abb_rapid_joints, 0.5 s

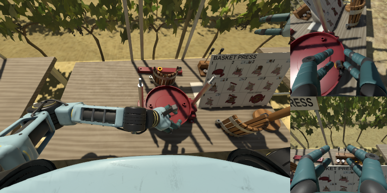R joints 138 103 -113 116 -104 56 -74, 520 -468 396, 88 0 -47, 0 -100 0, 40, tips 19 -28 131, 19 28 131, -19 28 131, -19 -28 131. L joints 52 24 -88 131 -150 59 -60, 280 -138 139, 20 -72 -67, -97 -24 -3, 24, tips 19 20 131, 19 -20 131, -19 -20 131, -19 21 131. Torso joints 656. Base. Camera 121 -6 601, 52 -2 -86, -5 -100 0
T_ROB_R: MoveAbsJ [137.7,103.4,-112.8,115.7,-104.3,56.0,-74.0], vmax, fine, tool0;
T_ROB_R: g_MoveTo 40.2;
T_ROB_R: Set_thumb [18.6,-28.4,131.3];
T_ROB_R: Set_index [18.6,28.0,130.8];
T_ROB_R: Set_middle [-18.6,28.1,130.8];
T_ROB_R: Set_ring [-18.6,-28.0,130.8];
T_ROB_L: MoveAbsJ [51.5,24.0,-88.0,130.6,-150.2,59.1,-60.1], vmax, fine, tool0;
T_ROB_L: g_MoveTo 23.7;
T_ROB_L: Set_thumb [18.6,19.9,131.1];
T_ROB_L: Set_index [18.6,-20.0,131.0];
T_ROB_L: Set_middle [-18.6,-20.1,130.8];
T_ROB_L: Set_ring [-18.6,20.5,131.1];
Set_torso [656.3];
Set_base [0.0,0.0,0.0];

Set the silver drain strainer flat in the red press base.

T_ROB_R: MoveAbsJ [137.6,103.4,-112.8,115.6,-104.3,55.9,-74.1], vmax, fine, tool0;
T_ROB_R: Set_thumb [18.6,-28.0,130.6];
T_ROB_R: Set_index [18.6,28.4,130.9];
T_ROB_R: Set_middle [-18.6,28.4,130.9];
T_ROB_R: Set_ring [-18.6,-28.4,130.9];
T_ROB_L: MoveAbsJ [63.9,14.0,-78.3,117.5,-129.5,63.6,-66.8], vmax, fine, tool0;
T_ROB_L: g_MoveTo 31.4;
T_ROB_L: Set_thumb [18.6,23.7,131.1];
T_ROB_L: Set_index [18.6,-23.9,131.0];
T_ROB_L: Set_middle [-18.6,-24.0,130.8];
T_ROB_L: Set_ring [-18.6,24.4,131.1];
